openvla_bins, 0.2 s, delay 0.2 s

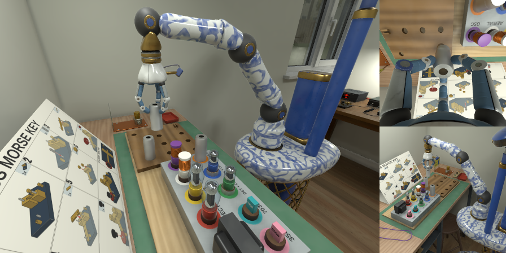R -117 -63 589, -1 89 45, -12 45 -89, 36, tips 0 -24 145, 22 14 146, -23 15 146. Base. Camera 434, 1 -90 -44

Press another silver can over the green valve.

155 132 102 129 128 129 38 128 128 128 128 128 128 128 127 128 128 128 128
